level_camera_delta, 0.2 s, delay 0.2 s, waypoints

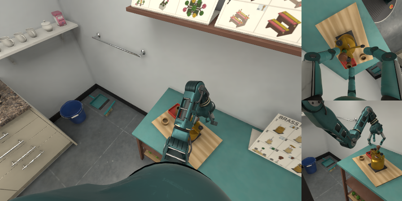R 255 634 365, 0 100 0, -97 0 24, 70, tips 0 -43 151, 38 22 151, -38 22 151. Base. Camera 918, 0 78 62, 100 0 0

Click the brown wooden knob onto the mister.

done
